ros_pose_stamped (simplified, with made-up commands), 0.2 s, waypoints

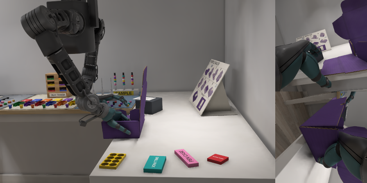R 337 -430 27, 75 -10 -65, 4 99 -11, 4, tips 12 38 123, 21 56 124, 5 56 124, -12 56 121. L 223 -61 38, 68 -19 -71, -73 -26 -63, 89, tips 15 5 124, 21 -99 125, 4 -98 126, -13 -99 122. Base. Camera 565 -1689 422, -14 98 -17, 99 13 -5
right_pose: {position: {x: 0.3374, y: -0.4300, z: 0.0266}, orientation: {x: -0.006, y: 0.908, z: -0.060, w: 0.414}}
right_gripper: {position: 0.0038}
right_thumb: {thumb_x: 0.0117, thumb_y: 0.0376, thumb_z: 0.1225}
right_index: {index_x: 0.0211, index_y: 0.0563, index_z: 0.1235}
right_middle: {middle_x: 0.0046, middle_y: 0.0565, middle_z: 0.1238}
right_ring: {ring_x: -0.0123, ring_y: 0.0559, ring_z: 0.1210}
left_pose: {position: {x: 0.2234, y: -0.0607, z: 0.0376}, orientation: {x: -0.713, y: 0.589, z: -0.348, w: 0.153}}
left_gripper: {position: 0.0891}
left_thumb: {thumb_x: 0.0146, thumb_y: 0.0055, thumb_z: 0.1241}
left_index: {index_x: 0.0209, index_y: -0.0990, index_z: 0.1251}
left_middle: {middle_x: 0.0043, middle_y: -0.0983, middle_z: 0.1257}
left_ring: {ring_x: -0.0126, ring_y: -0.0994, ring_z: 0.1217}
base: {forward: 0.0000, left: 0.0000, turn_left: 0.000}

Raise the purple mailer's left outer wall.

right_pose: {position: {x: 0.3370, y: -0.4288, z: 0.0162}, orientation: {x: -0.007, y: 0.906, z: -0.060, w: 0.419}}
right_gripper: {position: 0.0000}
right_thumb: {thumb_x: 0.0196, thumb_y: 0.0668, thumb_z: 0.1086}
right_index: {index_x: 0.0202, index_y: 0.0424, index_z: 0.1177}
right_middle: {middle_x: 0.0048, middle_y: 0.0500, middle_z: 0.1208}
right_ring: {ring_x: -0.0119, ring_y: 0.0527, ring_z: 0.1198}
left_pose: {position: {x: 0.2285, y: -0.0580, z: 0.0246}, orientation: {x: -0.710, y: 0.592, z: -0.349, w: 0.151}}
left_gripper: {position: 0.0895}
left_thumb: {thumb_x: 0.0149, thumb_y: 0.0063, thumb_z: 0.1242}
left_index: {index_x: 0.0210, index_y: -0.0991, index_z: 0.1250}
left_middle: {middle_x: 0.0044, middle_y: -0.0985, middle_z: 0.1252}
left_ring: {ring_x: -0.0125, ring_y: -0.0989, ring_z: 0.1216}
base: {forward: -0.0002, left: 0.0000, turn_left: 0.000}
